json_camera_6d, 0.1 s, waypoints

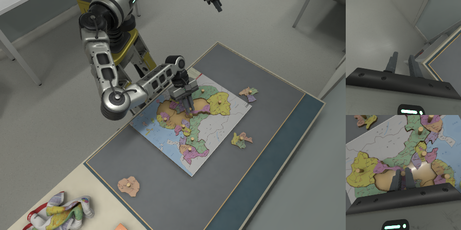R 72 -26 1011, 30 80 51, -82 49 -28, 12. L 240 -560 1241, 58 44 69, -6 86 -50, 30. Base. Camera 917, -1 -50 -86
{"right": {"position": [0.072, -0.026, 1.011], "rotation": [0.481, 0.336, -0.810, -0.822, 0.493, -0.284], "gripper": 0.012}, "left": {"position": [0.240, -0.560, 1.241], "rotation": [0.813, -0.253, -0.524, -0.056, 0.862, -0.503], "gripper": 0.030}, "base": [0.000, 0.000, 0.000]}

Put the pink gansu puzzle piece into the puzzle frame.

{"right": {"position": [0.072, -0.023, 1.017], "rotation": [0.479, 0.339, -0.810, -0.824, 0.491, -0.282], "gripper": 0.000}, "left": {"position": [0.240, -0.560, 1.240], "rotation": [0.813, -0.253, -0.524, -0.056, 0.862, -0.503], "gripper": 0.030}, "base": [0.000, 0.000, 0.000]}
